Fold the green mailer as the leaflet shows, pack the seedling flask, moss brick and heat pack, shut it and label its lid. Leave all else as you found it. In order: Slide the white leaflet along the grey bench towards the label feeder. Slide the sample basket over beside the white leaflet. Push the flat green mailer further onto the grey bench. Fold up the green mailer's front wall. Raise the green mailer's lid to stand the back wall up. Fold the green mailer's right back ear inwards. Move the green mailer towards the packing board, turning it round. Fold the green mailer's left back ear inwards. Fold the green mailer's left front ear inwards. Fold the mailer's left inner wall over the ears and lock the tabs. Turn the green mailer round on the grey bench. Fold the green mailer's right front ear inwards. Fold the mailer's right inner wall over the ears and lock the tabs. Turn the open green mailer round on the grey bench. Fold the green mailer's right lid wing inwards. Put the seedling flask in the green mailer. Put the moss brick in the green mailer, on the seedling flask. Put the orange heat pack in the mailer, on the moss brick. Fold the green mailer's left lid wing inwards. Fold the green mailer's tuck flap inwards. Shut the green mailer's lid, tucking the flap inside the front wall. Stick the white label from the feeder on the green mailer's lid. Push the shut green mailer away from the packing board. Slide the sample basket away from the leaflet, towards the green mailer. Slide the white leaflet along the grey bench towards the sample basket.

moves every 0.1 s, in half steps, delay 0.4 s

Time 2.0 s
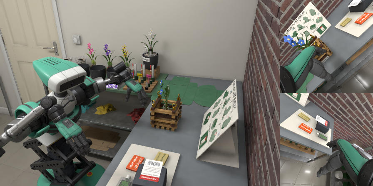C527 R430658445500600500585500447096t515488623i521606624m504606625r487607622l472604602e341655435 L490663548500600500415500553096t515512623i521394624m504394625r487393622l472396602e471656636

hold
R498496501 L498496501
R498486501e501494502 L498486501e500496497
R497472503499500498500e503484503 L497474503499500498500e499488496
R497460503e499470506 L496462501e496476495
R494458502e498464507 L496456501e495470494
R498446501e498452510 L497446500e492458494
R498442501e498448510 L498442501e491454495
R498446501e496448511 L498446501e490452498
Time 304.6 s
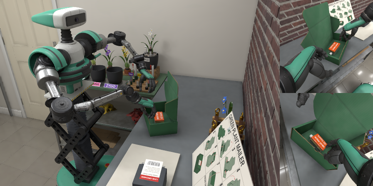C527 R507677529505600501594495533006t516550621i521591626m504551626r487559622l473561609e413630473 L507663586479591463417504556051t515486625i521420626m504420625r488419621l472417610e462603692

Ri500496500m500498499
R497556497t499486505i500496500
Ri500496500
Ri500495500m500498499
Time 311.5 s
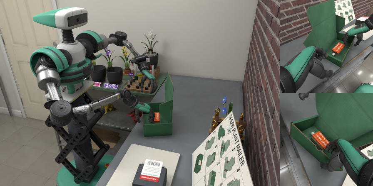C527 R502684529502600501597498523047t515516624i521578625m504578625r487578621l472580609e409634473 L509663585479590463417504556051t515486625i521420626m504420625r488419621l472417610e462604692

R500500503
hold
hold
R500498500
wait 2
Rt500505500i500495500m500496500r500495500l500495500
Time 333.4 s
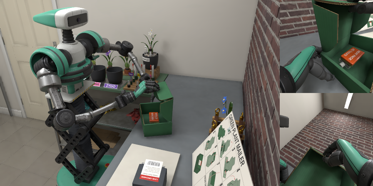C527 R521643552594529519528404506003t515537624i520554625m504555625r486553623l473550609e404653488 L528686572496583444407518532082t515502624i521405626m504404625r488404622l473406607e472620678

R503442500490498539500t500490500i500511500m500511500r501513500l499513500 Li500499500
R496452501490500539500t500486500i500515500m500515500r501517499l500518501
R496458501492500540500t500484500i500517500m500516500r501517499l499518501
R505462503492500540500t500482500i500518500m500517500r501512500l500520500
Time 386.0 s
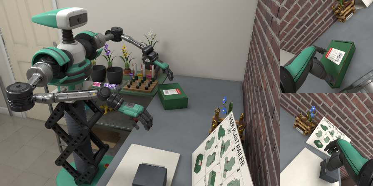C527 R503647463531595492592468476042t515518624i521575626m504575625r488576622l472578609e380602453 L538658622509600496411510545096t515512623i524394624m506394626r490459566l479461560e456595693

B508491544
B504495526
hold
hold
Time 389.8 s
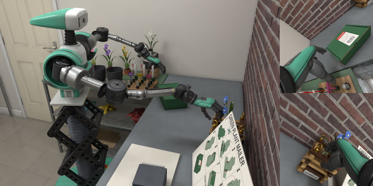C527 R593663499544588484583453469042t515518624i521575626m504575625r487575622l472578609e471618489 L528658648509600498403510521096t515512623i524394624m506394626r490459566l479461560e428595696

hold
hold
hold
hold
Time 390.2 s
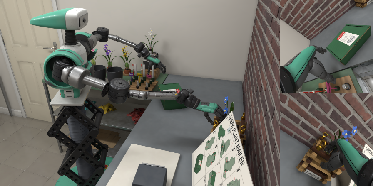C527 R596669498543589484583454469042t515518624i521575626m504575625r487576622l472578609e473619496 L528658648509600498403509521096t515512623i524394624m506394626r490459566l479461560e428595696

hold
R499500498
hold
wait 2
Rt500505500i500495500m500496500r500495500l500496500
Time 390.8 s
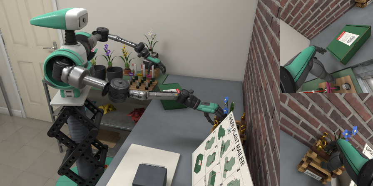C527 R596669498544588484583453469042t515518624i521575626m504575625r487576622l472578609e473619497 L528658648509600498403510521096t515512623i524394624m506394626r490459566l479461560e428595696

hold
Rt500505500i500494500m500495500r500495500l500496500
Rt500504500i500494500m500496500r500495500l500495500
Rt500504500i500494500m500496500r500495500l500495500
Rt500504500i500494500m500496500r500495500l500495500
Rt500505500i500494500m500496500r500495500l501494500
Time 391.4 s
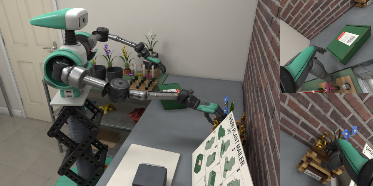C527 R596669497544589484583453469035t515522625i521572626m504572625r488572622l472575609e473619496 L528658648509600498403510521096t515512623i524394624m506394626r490459566l479461560e428595696

Rt500505500i500494500m500496500r500495500l501494500
Rt500505500i500494500m500495500r500495500l500494500
Rt500501500i500494500m500495501r500495500l500495500
Ri500494499m500495500r500495500l500494500
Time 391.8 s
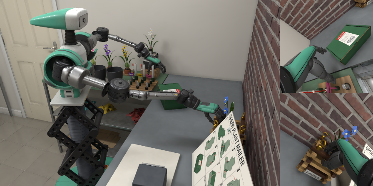C527 R596669498544589484583453469025t515526625i521564626m504567625r488566622l472570609e473619496 L528658648509600498403510521096t515512623i524394624m506394626r490459566l479461560e428595696

Ri500499499m500495500r500494500l500494500
Rm500494499r500494500l500494500
Rm500495500r500499499l500499500
Rt500504499m500499500r500498499l500499499
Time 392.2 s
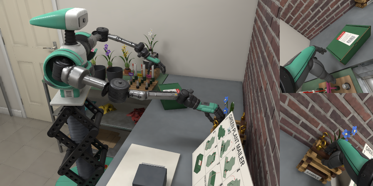C527 R596669498544589484583453469017t515528625i521559626m504562625r488560622l472562609e473619496 L528658648509600498403510521096t515512623i524394624m506394626r490459566l479461560e428595696

Rt501513497i499495499m500499499r501497499l501498499
Rt502521494i499490497m500496497r501496499
Rt502526491i499487495m500494496r501495498
Rt502526491
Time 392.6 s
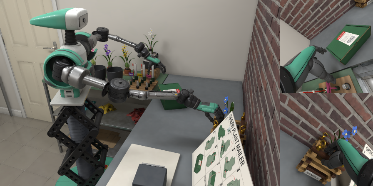C527 R596668497544589484583453470015t515527625i521558625m504556626r487556622l472557610e473619496 L528658648509600498403510521096t515512623i524394624m506394626r490459566l479461560e428595696

Rt502527491i499487495m501493497
hold
Rl500498499
hold
R498500501
R488498510
R474498522
R454498538
R441498548e474508443
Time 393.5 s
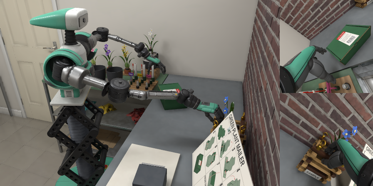C527 R596669498543589484583454470013t515529625i521557625m504556625r488557622l472557609e473619496 L528658648509600498403510521096t515512623i524394624m506394626r490459566l479461560e428595696

R435498556e475506451
R433498557t501523492i500485494m500491496r501494497e478504461
R433498557502500499500
R433498554
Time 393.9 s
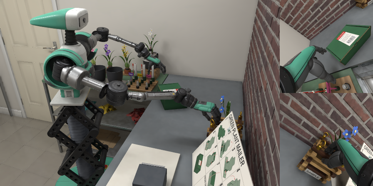C527 R593669500543589483583454469011t515532625i521558626m504557626r487557623l472556609e470620490 L529658648509600498403509521096t515512623i524394624m506394626r490459566l479461560e428595696

R433498554
R435498556m501492496r500495498l500500501
R435500556
R432500556
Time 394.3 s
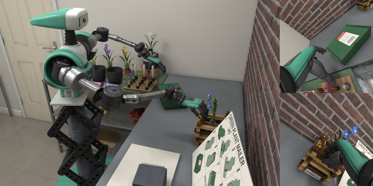C527 R578668511544588483583453469011t516531625i522558626m504556626r488556622l472556609e466621481 L528658648509600498403509521096t515512623i524394624m506394626r490459566l479461560e428595696

R432500556e495506497
R433500554i498487495r501493497l500497499
R435500556
R433500557
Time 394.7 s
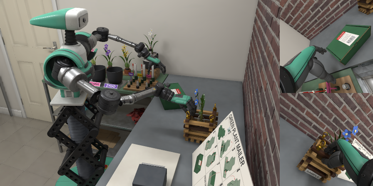C527 R565668522544588483583453469011t515531625i522557626m504556626r487557622l472557609e463624478 L528658648509600498403509521096t515512623i524394624m506394626r490459566l479461560e428595696

R433500557
R432500556e504512515
R432500556e507512518
R433500557e508514522
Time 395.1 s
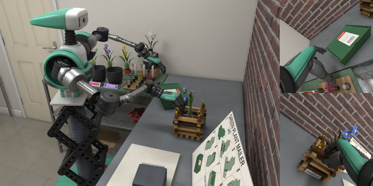C527 R552668532544588483583453470011t515531625i522557626m504557626r487557622l472556609e462626477 L528658648509600498403509521096t515512623i524394624m506394626r490459566l479461560e428595696

R436500555
R439500552
R449502542
R461502534
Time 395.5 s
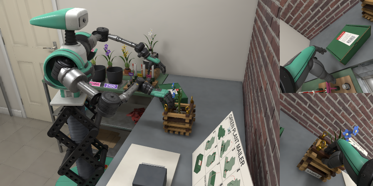C527 R539668542544588483583453470011t515531625i522556626m504556626r487557622l472557609e462628480 L528658648509600498403509521096t515512623i524394624m506394626r490459566l479461560e428595696

R475502520
hold
Rt502524491i498486494m501491495r501494498l500499500
hold
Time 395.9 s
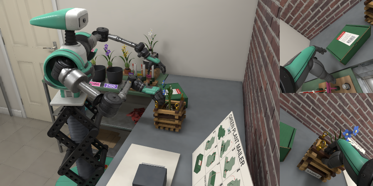C527 R527668552544588483583453470011t515531625i522556626m504556626r487557622l472556609e463632485 L528658648509600498403510521096t515512623i524394624m506394626r490459566l479461560e428595696

hold
Rt501512497i500493498m500495498r500497499l500499500
Rt500499500i501500500m499500500r500500499l500499500
Ri501501500m500501500r500501500l500501500
Rt500498500i500501500m500501500r500501499l500502500
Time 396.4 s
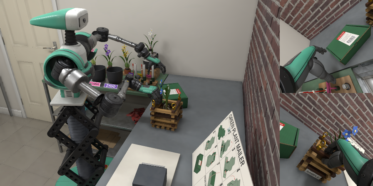C527 R524668554543589483583454470011t515531625i521557626m505557626r487557623l472556609e463633486 L528658648509600498403509521096t515512623i524394624m506394626r490459566l479461560e428595696

Rt500498500i500501500m500502500r500502500l500502500
Rt500497500i500502499m500502499r500502500l500503500
Rt500493500i500509499m500510499r501506499l500512500
Rt500490499i499516498m500514499r501513499l500519499
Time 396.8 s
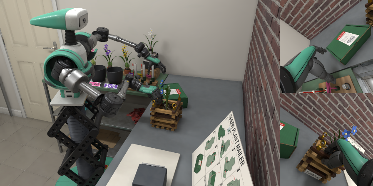C527 R524668554544588483583453469014t515529625i522559626m504558626r487559623l472557609e463633486 L528658648509600498403509521096t515512623i524394624m506394626r490459566l479461560e428595696

Rt500493500i499513500r500513499l501516499
Ri500506500l500508500
R500500500r500503500l500501500
Ri500499500
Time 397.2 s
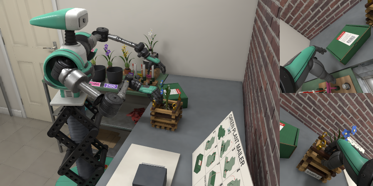C527 R524668554544588483583453469026t515525625i522565625m504565625r488564622l472566610e463633486 L528658648509600498403510521096t515512623i524394624m506394626r490459566l479461560e428595696

Rt500501500l500499500
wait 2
R488472504501500502500
R474446509502500506500e510482500
R457422507505500516500e512474496
R449418498509500526500e507474489
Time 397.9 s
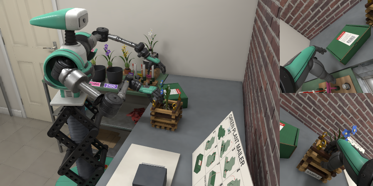C527 R524669554544588484583453469039t515520625i521574625m504574625r488575622l473577609e463633486 L528658648509600498403510521096t515512623i524394624m506394626r490459566l479461560e428595696

R456436459512498534500e485478456
R469462417513498535500e460478419
R477482390513496535500e439476397
R483488385512496534500e431470399
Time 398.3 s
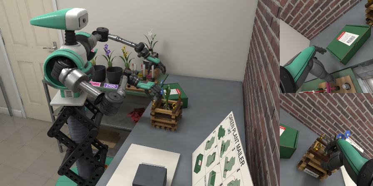C527 R519660555540591485585458468039t515520625i521574625m504574625r488575622l473577609e464630486 L528658648509600498403510521096t515512623i524394624m506394626r490459566l479461560e428595696

R500492383512498527500
R520494388511502517500
R538498392510504510500
R548500394510506502500
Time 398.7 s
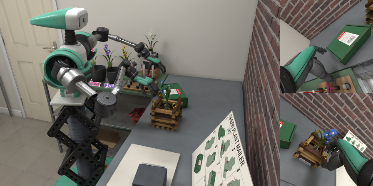C527 R511651543517598494593482467039t515520625i521574625m504574625r488575622l473577609e458625472 L528658648509600498403510521096t515512623i524394624m506394626r490459566l479461560e428595696

R552502393510506500500
R548502391509506498500
R533502388509508498500
R513502386507508496500
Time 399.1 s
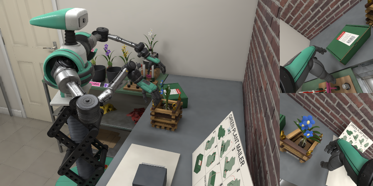C527 R513650520503600502594498467039t515520625i521574625m504574625r488575622l473577609e443619456 L528658648509600498403510521096t515512623i524394624m506394626r490459566l479461560e428595696

R490502387507508496500
R473500388506510495500
R461502390506510495500
R457502390505510496500
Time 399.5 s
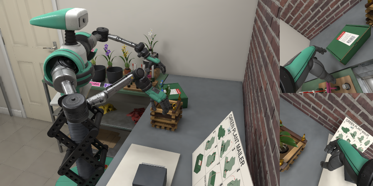C527 R523651499503600509593500462039t515520625i521574625m504574625r488575622l473577609e432614449 L528658648509600498403510521096t515512623i524394624m506394626r490459566l479461560e428595696

R457502390506508498500
R458502392506508498500e432438502
R459502389507510496500
R459502389507510496500
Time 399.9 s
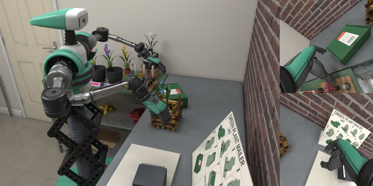C527 R519651476507599513590500457039t515520625i521574625m504574625r488575622l473577609e416602443 L528658648509600498403510521096t515512623i524394624m506394626r490459566l479461560e428595696

R459504389506510498500
R461502398503508497500
R474502433502506499500
hold
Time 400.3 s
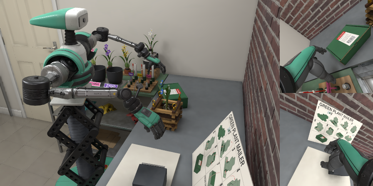C527 R511652455510598518587500451039t515520625i521574625m504574625r488575622l473577609e401588443 L528658648509600498403510521096t515512623i524394624m506394626r490459566l479461560e428595696

hold
hold
hold
hold
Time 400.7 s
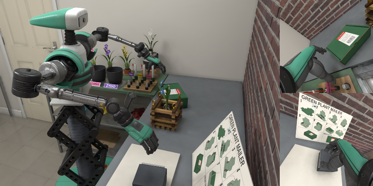C527 R503652435513597520584500446039t515520625i521574625m504574625r488575622l473577609e395582445 L528658648509600498403510521096t515512623i524394624m506394626r490459566l479461560e428595696

hold
R500500503
hold
hold
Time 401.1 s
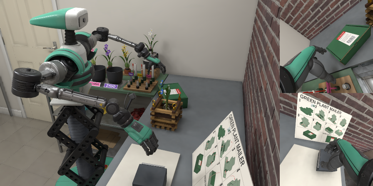C527 R503652435513597520584500446039t515520625i521574625m504574625r488575622l473577609e395582445 L528658648509600498403510521096t515512623i524394624m506394626r490459566l479461560e428595696

hold
Rt500516499i500517500m500514500r499489501l499487500
Rt503531494i500513501m500519502r499483495l500484499
Rt506540483i501519499m500519501r500483495l501484498
Rt507537479i502518497m500519499r502484493l504486496
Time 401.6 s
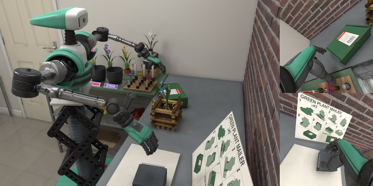C527 R503652435513597520584500446039t515520625i521574625m504574625r488575622l473577609e395582445 L528658648509600498403510521096t515512623i524394624m506394626r490459566l479461560e428595696

Rt506528480i502518496m500519498r502485492l505486495
Rt504516488i502518495m500519497r502486491l505487494
Rt502508494i502518493m500519495r502487490l504488493
Ri502517492m500519493r502488489l504489492
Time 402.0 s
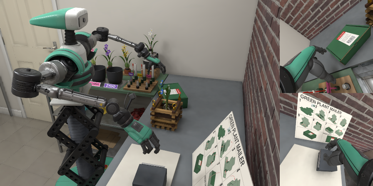C527 R503652435513597520584500446023t519555615i521593625m504594627r487557618l473559608e395582445 L528658648509600498403510521096t515512623i524394624m506394626r490459566l479461560e428595696

Ri502516491m500518492r502489488l504489491
Rt503500499i501514490m500518490r501490488l505490490
Rt504500500i501510492m500514492r501492488l504494492
Rt504500500i501508493m500510494r500495490l503496493
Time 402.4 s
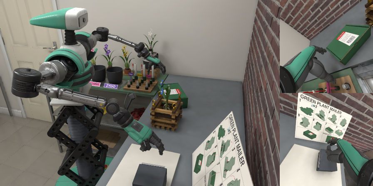C527 R503652435513597520584500446026t524577599i524617618m504619622r490539606l479543600e395582445 L528658648509600498403510521096t515512623i524394624m506394626r490459566l479461560e428595696

Rt505499500i501509490m500507495r500498493l503498495
Rt505498501i501508491m500506495r500500494l503500495
Rt505497502m500506496r500500494l505501496
R499498498t505497502r500501494l504500495
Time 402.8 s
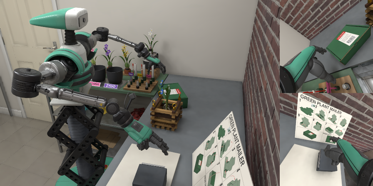C527 R503652435513597520584500446046t527577599i526634607m504641611r492527591l481531589e395582445 L528658648509600498403510521096t515512623i524394624m506394626r490459566l479461560e428595696

Rt502498501i500501499m500504498r500501495l502499495
Rt496500500m500504497r499501495l502499495
Rt491503497r499502495l502500495
Rt490503498r499502495l502500495
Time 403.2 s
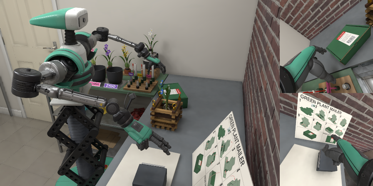C527 R503652435513597520584500446056t534575600i527643597m504649605r492526583l482530584e395582445 L528658648509600498403510521096t515512623i524394624m506394626r490459566l479461560e428595696

R500500500m500501499r500502496l502501495
Rm500501498r500503496l502501495 B499499501
Rr499503496l502501495 B497496503
Rm500502498r499503496l501501495 B495491507
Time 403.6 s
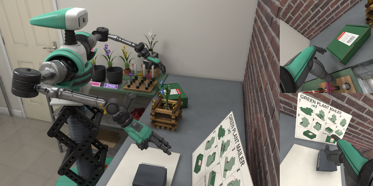C527 R503652435513597520584500446058t529575599i527643597m504654602r492528575l482529578e395582445 L528658648509600498403510521096t515512623i524394624m506394626r490459566l479461560e428595696

Rm500504495r499502497l501501495 B492485511
Rm500503496l501501495 B489480514
Rm500499501l501502496 B486475517
Rl501502496 B484471521
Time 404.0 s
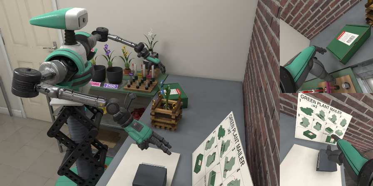C527 R504652435512597520585500447056t524577599i527643597m504652604r491531569l482530572e395582444 L527658648509600498403509520096t515512623i524394624m506394626r490459566l479461560e428595695

Rm500498502l500502496 B482467524
Rl500502496 B480464527
B478461529
Rl501501499 B477458531
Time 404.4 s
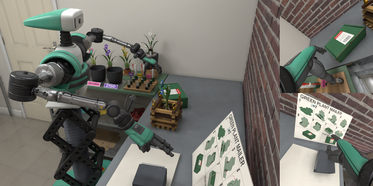C527 R504652431512597521587500450057t524577599i527643597m504655600r491533567l481532566e395582437 L519658644509600499402509516096t515512623i524394624m506394626r490459566l479461560e419595689

B476456532
B475454533
B475453533
B475453533
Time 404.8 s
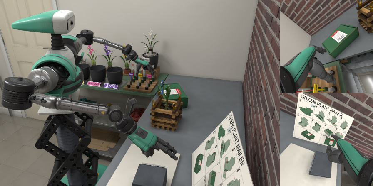C527 R507652425510597521590500457057t524577599i527643597m504653602r491533567l480534562e397582422 L505658639509600499401509509096t515512623i524394624m506394626r490459566l479461560e402595676

B475454533
B475455533
B476457531
B478459529
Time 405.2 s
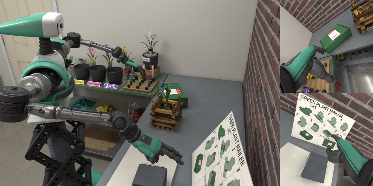C527 R510652416508597522594500466056t524577599i527643597m504653602r491533567l480534562e401582404 L489658629510600500400510500096t515512623i524394624m506394626r490459566l479461560e383595657

B480462527
B481465526
B483469523
B485474519
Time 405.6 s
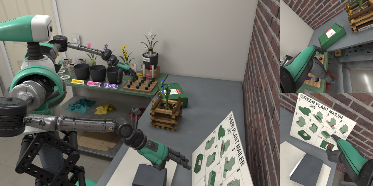C527 R514652408506597523597500474057t524577599i527643597m504653602r491533567l480534562e407582387 L473658618510600501401510491096t515512623i524394624m506394626r490459566l479461560e366595637

B488478516
B490483513
B493488509
B496494505
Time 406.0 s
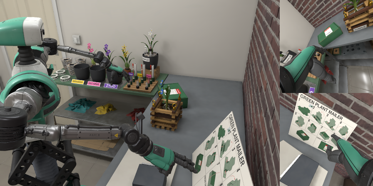C527 R518652403504597524598500481057t524577599i527643597m504653602r491533567l480534562e413582373 L463658610509600502402510484096t515512623i524394624m506394626r490459566l479461560e353595619

hold
hold
hold
hold
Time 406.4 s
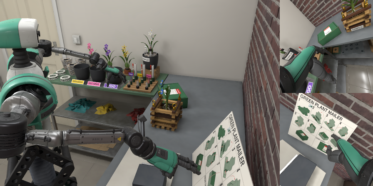C527 R519653400503597524599500484057t524577599i527643597m504653602r491533567l480534562e416582366 L458658605509600502402510480096t515512623i524394624m506394626r490459566l479461560e347595610

R500500497
hold
hold
hold
